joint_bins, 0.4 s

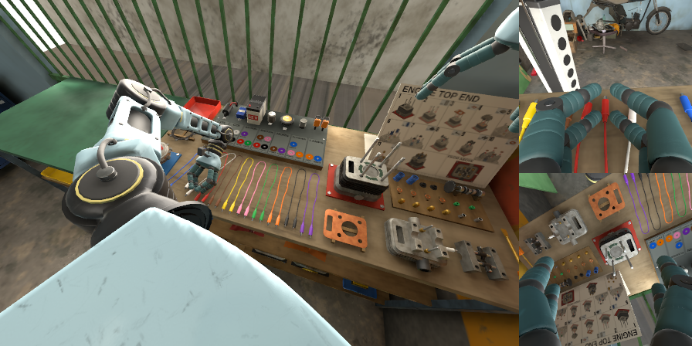R joints 126 -12 -127 22 -38 108 121, 548 -24 1228, 0 0 -100, 0 100 0, 112, tips 19 -66 131, 19 66 131, -19 66 131, -19 -66 131. L joints 83 71 -131 77 -57 107 107, 200 434 860, -87 -33 -38, -35 94 0, 9, tips 19 13 131, 19 -12 131, -19 -12 131, -19 13 131. Torso joints 708. Base. Head 43 54. Camera 108 52 1398, 43 40 -81, 68 -74 0

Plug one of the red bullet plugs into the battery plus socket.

128 127 128 127 128 129 128 255 128 128 128 128 128 128 128 128 128 128 128 128 112 112 127 107 138 134 117 21 128 128 128 128 128 128 128 128 128 128 128 128 128 128 128 128 128 128
